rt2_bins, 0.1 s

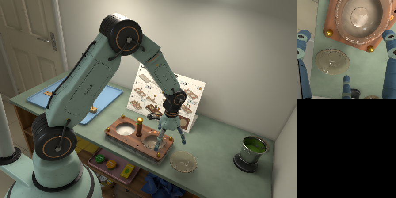R 383 -239 119, 0 1 -100, 99 -16 0, 142, tips 0 -82 147, 71 41 147, -71 41 147. Base. Camera -315 -467 831, 74 36 -56, 48 -87 7

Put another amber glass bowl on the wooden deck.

0 124 111 128 128 128 121 0 128 128 128 128 128 128 128 128 128 128 128 128
